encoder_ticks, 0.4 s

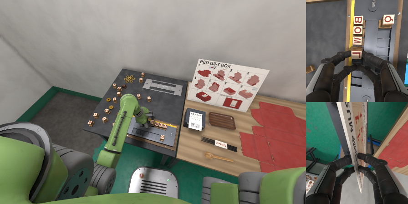R joints 101 -6 91 52 114 153 4, -18 -672 1117, -10 -36 -93, 98 14 -16, 0, tips 18 -7 146, 18 7 146, -18 7 146, -18 -6 146. L joints -7 -48 82 70 57 -116 41, 415 78 875, 12 -32 -94, -98 11 -17, 18, tips 18 15 147, 18 -19 147, -18 -5 143, -18 6 143. Torso joints 714. Base. Head 8 55. Camera 102 7 1550, 57 8 -82, 14 -99 0
3196,1983,3081,2635,3341,3790,2094,0,18,-7,146,18,7,146,-18,7,146,-18,-6,146,1971,1505,2986,2841,2693,730,2510,18,18,15,147,18,-19,147,-18,-5,143,-18,6,143,714,0,0,2048,2139,2673

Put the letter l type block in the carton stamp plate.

3194,1981,3086,2634,3338,3791,2093,1,18,17,131,17,-29,121,-18,-28,124,-19,31,118,1970,1499,2969,2853,2678,753,2493,3,18,1,141,18,3,138,-18,3,139,-18,-2,139,714,0,0,2048,2139,2673
